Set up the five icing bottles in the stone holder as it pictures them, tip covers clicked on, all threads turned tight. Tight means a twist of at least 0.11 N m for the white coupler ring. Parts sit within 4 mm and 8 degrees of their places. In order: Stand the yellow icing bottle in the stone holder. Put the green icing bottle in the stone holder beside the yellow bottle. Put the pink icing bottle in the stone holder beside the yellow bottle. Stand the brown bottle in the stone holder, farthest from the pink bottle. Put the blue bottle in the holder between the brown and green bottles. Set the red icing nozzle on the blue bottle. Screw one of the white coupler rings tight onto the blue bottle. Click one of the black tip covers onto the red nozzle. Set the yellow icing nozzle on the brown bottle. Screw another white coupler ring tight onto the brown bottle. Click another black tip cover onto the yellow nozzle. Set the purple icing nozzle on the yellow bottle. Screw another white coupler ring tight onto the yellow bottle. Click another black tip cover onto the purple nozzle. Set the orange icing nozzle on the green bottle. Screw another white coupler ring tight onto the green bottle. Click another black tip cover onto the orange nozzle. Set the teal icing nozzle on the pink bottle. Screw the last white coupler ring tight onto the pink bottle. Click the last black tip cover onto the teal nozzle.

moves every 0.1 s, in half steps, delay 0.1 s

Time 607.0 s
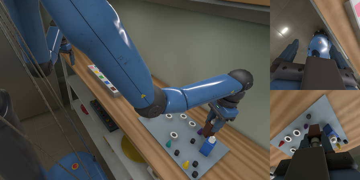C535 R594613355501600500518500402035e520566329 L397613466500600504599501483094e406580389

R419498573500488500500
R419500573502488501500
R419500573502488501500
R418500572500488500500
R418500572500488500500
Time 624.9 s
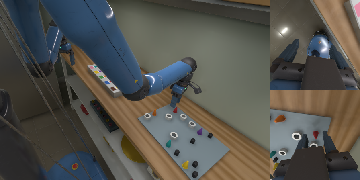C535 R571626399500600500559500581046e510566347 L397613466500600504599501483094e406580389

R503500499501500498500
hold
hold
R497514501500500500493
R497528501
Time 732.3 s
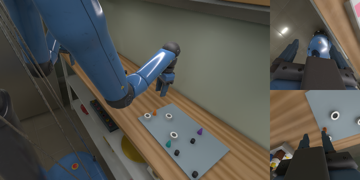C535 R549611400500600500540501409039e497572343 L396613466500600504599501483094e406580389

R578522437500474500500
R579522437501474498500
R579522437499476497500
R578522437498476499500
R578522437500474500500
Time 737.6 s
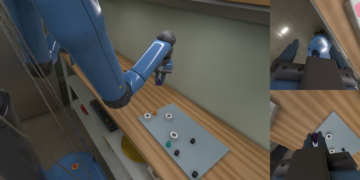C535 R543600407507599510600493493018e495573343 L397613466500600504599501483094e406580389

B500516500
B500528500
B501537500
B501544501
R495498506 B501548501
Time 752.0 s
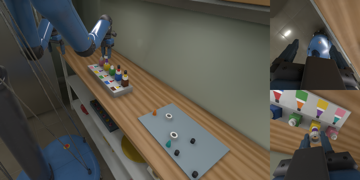C535 R460606489500600500406500535033e450560410 L365613506500600504599501483094e375580428

R500534500
R500524500
R500516500
R500510500500506500500
R501506498500542500500
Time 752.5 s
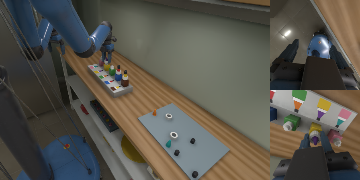C535 R460614489500600500406500535033e449561410 L365613506500600504599501483094e375580428

R499506497500582500500
R501506498499600502500
R501506498499604502500
R499506497500604500500
R499506497500604500500
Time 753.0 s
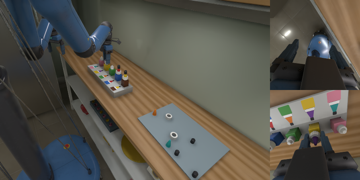C535 R460614489500600500451500587033e450561410 L365613506500600504599501483094e375580428

R501506498499604502500
R501506498499602502500
R499506497500602500500
R499506497500604500500
R501506498500604500500
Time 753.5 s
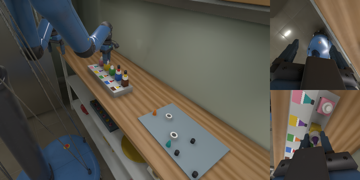C535 R460614489500600501544499590033e449561409 L365613505500600504599501483094e375580428

R501506498499604502500
R501506498499604502500
R499506497500604500500
R499506497500602500500
R499506497500602500500
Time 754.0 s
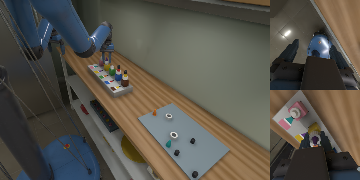C535 R460615489500600501599500513033e450561409 L365613506500600504599501483094e375580428

R501506498499604502500
R501506498499604502500
R499506497500604500500
R499506497500604500500
R499506497500602500500
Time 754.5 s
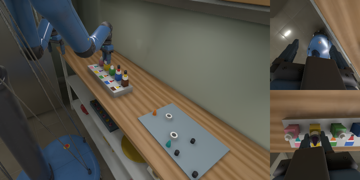C535 R460615489500600501567500425033e449561410 L365613506500600504599501483094e375580428

R499506497499602502500
R499506497499604502500
R499506497499604502500
R499506497500604500500
R499506497500604500500
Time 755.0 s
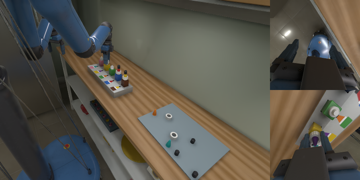C535 R460615489500600501476501403033e450561409 L365613506500600504599501483094e375580428

R499506497499602502500
R499506497499602502500
R498506499500604500500
R498506499500596500500
R499506497499560502500
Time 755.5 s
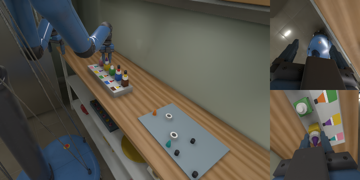C535 R460615489500600501406501465033e449561409 L365613506500600504599501483094e375580428

R501506498499522502500
hold
hold
R499506497500500500510
R499506497500500500508
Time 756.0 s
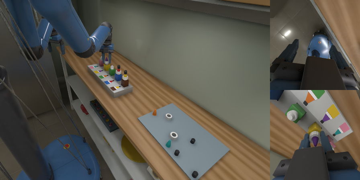C535 R460615489500600501400500491033e450561410 L365613505500600504599501483094e375580428

hold
hold
hold
hold
R500498500500476500500
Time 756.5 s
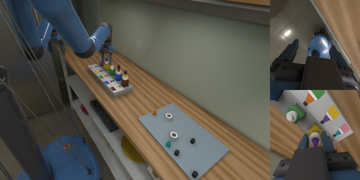C535 R460616488500600500400500491041e449561409 L365613506500600504599501483094e375580428

R500498500500432500500
R500498500500402500500
R500498500500392500500
R500498500500390500500
R500500500500390500500
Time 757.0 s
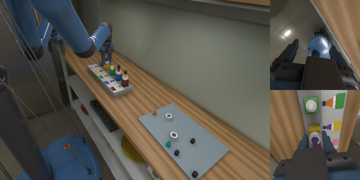C535 R460616489500600500434500425041e450561409 L365613506500600504599501483094e375580428

R500500500500390500500
R500500500500392500500
R500498500500392500500
R500498500500390500500
R500498500500390500500
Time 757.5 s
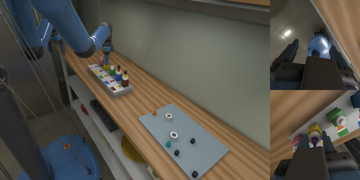C535 R460615489500600500531500405041e450561409 L365613506500600504599501483094e375580428

R500500500500392500500
R500500500500392500500
R500500500500390500500
R500498500500390500500
R500498500500390500500
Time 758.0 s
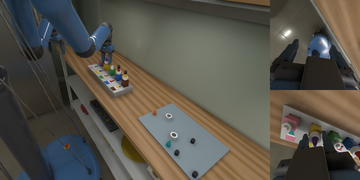C535 R460615489500600500598500479041e450561410 L365613506500600504599501483094e375580428

R500498500500390500500
R500500500500392500500
R500500500500392500500
R500498500500390500500
R500498500500390500500
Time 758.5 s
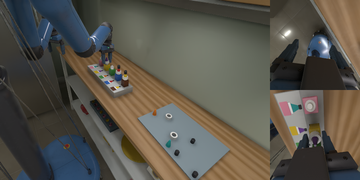C535 R460615489500600500567500574041e450561410 L365613506500600504599501483094e375580428

R500498500500392500500
R500500500502416501500
R500500500502460501500
hold
hold
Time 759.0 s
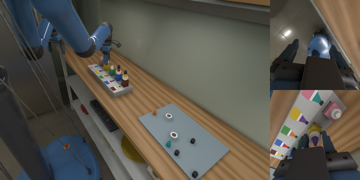C535 R460615489500600500504500600041e450561410 L365613506500600504599501483094e375580428

R498500499500500500487
hold
hold
hold
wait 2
R500500500500508500500
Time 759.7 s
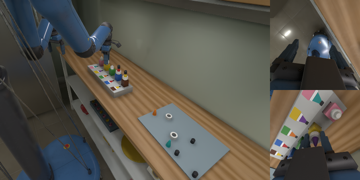C535 R460615489500600500504500600033e450561410 L365613506500600504599501483094e375580428

R500500500500546500494
R500500500500588500500
R501500498498606499500
R501500498498608499500
R500500500500608500500
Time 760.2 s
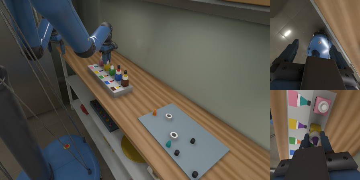C535 R460615489500600500556500583033e450561410 L365613506500600504599501483094e375580428

R500500500500610500500
R500502500500610500500
R500502500500608500500
R500502500500608500500
R500502500500610500500
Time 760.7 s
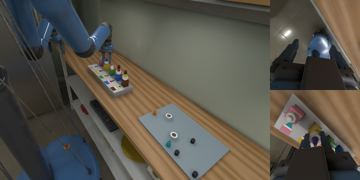C535 R460615489500600500600500494033e449561410 L365613506500600504599501483094e375580428

R500502500500610500500
R500502500500608500500
R500502500500610500500
R500502500500610500500
R500502500502610501500
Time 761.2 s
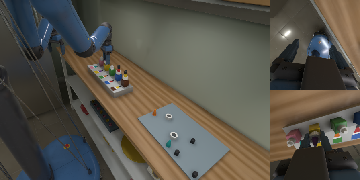C535 R460615489500600500545500411033e449561410 L365613506500600504599501483094e375580428

R500502500502610501500
R500504500500610500500
R500504500500610500500
R500504500502608501500
R502504501502608501500
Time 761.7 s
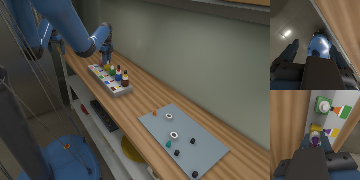C535 R460616489500600500445500416033e449561410 L365613505500600504599501483094e375580428

R502504501500610500500
R502504501500602500500
R502504501500564500500
hold
hold
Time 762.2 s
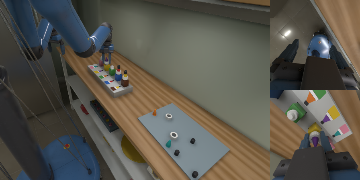C535 R460616489500600500400500490033e450561410 L365613505500600504599501483094e375580428

hold
R502504501501500498510
R502504501501500498508
hold
hold
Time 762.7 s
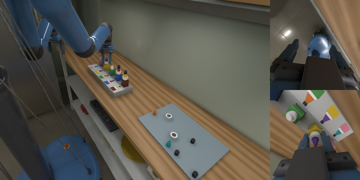C535 R460616489500600500400500492043e450561410 L365613505500600504599501483094e375580428

R500500500500474500500
R498498499500430500500
R498498499500400500500
R500498500500392500500
R500498500500392500500
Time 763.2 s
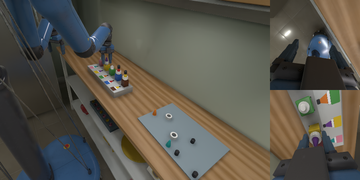C535 R460616489500600500420500440041e449561410 L365613506500600504599501483094e375580428

R500498500500390500500
R500500500500390500500
R500500500500392500500
R500500500500392500500
R500498500500390500500
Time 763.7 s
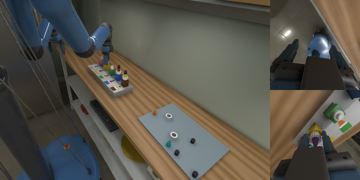C535 R460616489500600500511500401041e449561410 L365613506500600504599501483094e375580428

R500498500500390500500
R500498500500392500500
R500500500500392500500
R500500500500390500500
R500500500500390500500
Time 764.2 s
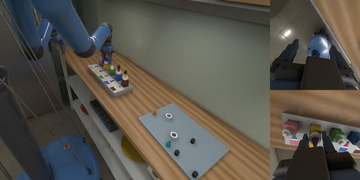C535 R460616489500600500591500459041e450561410 L365613506500600504599501483094e375580428

R501498498500390500500
R501498498500390500500
R498500499500392500500
R498500499501392498500
R500498500501392498500
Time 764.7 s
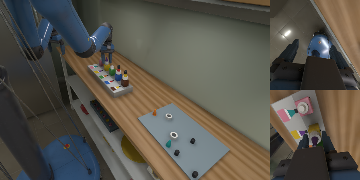C535 R460616489500600500581500559041e450561410 L365613506500600504599501483094e375580428

R500498500500392500500
R500500500500390500500
R500500500500416500500
R500500500500460500500
hold
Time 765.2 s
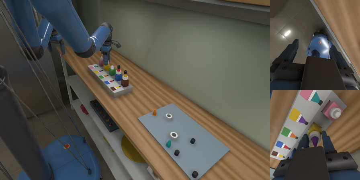C535 R460616489500600500505500600041e450561410 L365613506500600504599501483094e375580428

hold
R500498500500500500488
hold
hold
hold
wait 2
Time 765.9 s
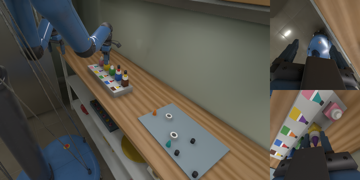C535 R460616489500600500503500600032e450561410 L365613506500600504599501483094e375580428

R500500500500508500500
R500500500500546500494
R500500500500588500500
R500500500500606500500
R500502500500608500500
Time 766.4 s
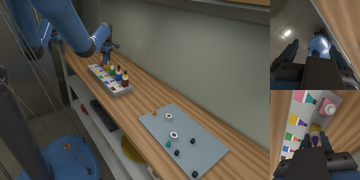C535 R460616489500600500537500593032e450561410 L365613506500600504599501483094e375580428

R500502500500608500500
R500502500500610500500
R500502500500610500500
R500502500500610500500
R500502500500608500500
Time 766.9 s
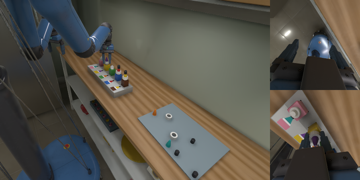C535 R460616489500600500599500515032e449561410 L365613505500600504599501483094e375580428

R500502500502608501500
R502502501502610501500
R502502501499610502500
R501502503500610500500
R501504503500610500500
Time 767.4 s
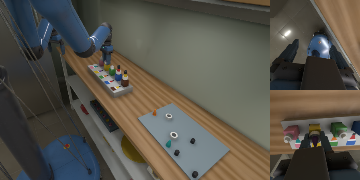C535 R460616489500600499563500422032e450561410 L365613505500600504599501483094e375580428

R502504501503608499500
R502504501503610499500
R502504501503610499500
R502504501502610501500
R502504501500610500500
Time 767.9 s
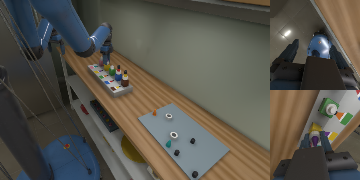C535 R460616489500600500464500407032e449561410 L365613505500600504599501483094e375580428

R502504501501610498500
R502504501501610498500
R503504499501600498500
R503504499501562498500
R503504499501522498500
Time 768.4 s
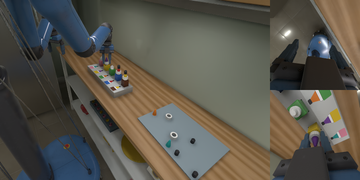C535 R460616489500600500402500482032e450561410 L365613506500600504599501483094e375580428

hold
hold
R503504499501500498510
R503504499501500498509
hold
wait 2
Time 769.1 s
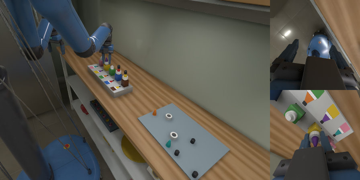C535 R460616489500600500400500492038e450561410 L365613506500600504599501483094e375580428

R500500500500498500500
R498500499500492500500
R498498499500454500500
R498498499500414500500
R500498500500398500500
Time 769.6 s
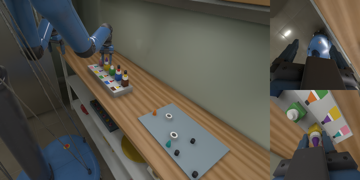C535 R460617489500600500403500477041e450561410 L365613506500600504599501483094e375580428

R500500500500396500500
R500500500500394500500
R500498500500394500500
R500498500500394500500
R500500500500396500500
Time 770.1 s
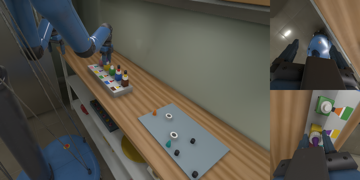C535 R460617489500600500467500406041e449561410 L365613506500600504599501483094e375580428

R500500500500394500500
R500498500500394500500
R500498500500394500500
R500500500500394500500
R500500500500394500500
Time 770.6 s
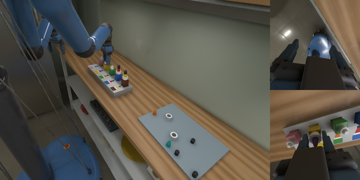C535 R460616489500600500562500422041e450561410 L365613506500600504599501483094e375580428

R500498500500396500500
R501498498500396500500
R501500498500394500500
R500500500500394500500
R500498500500394500500
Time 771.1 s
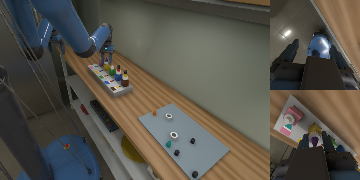C535 R461616489500600500599500510041e450561410 L365613506500600504599501483094e375580428

R498498499500394500500
R498500499500394500500
R500500500500394500500
R500498500500402500500
R500498500501440498500
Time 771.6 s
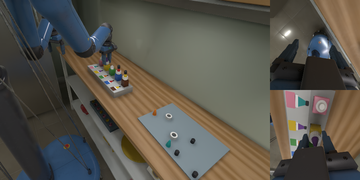C535 R460616489500600500544500590041e450561410 L365613506500600504599501483094e375580428

R500500500501480498500
R500500500500496500500
hold
hold
R500500500500502500487
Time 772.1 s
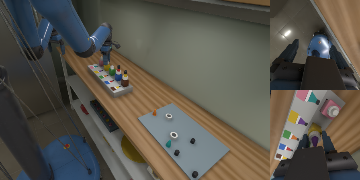C535 R460616489500600500518500598041e449561410 L365613506500600504599501483094e375580428

hold
hold
hold
R500500500500506500500
R500500500500544500493
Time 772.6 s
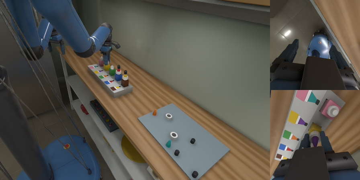C535 R460616489500600500518500598033e449561410 L365613506500600504599501483094e375580428

R500500500500584500504
R500500500500602500500
R500500500500606500500
R500500500500606500500
R500500500500606500500
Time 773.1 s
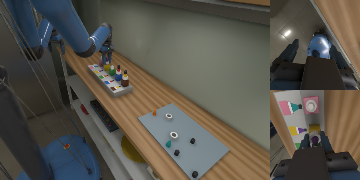C535 R460616489500600500579500561033e449561410 L365613506500600504599501483094e375580428

R500500500502606501500
R500500500502606501500
R500500500500606500500
R500500500500606500500
R500500500500606500500
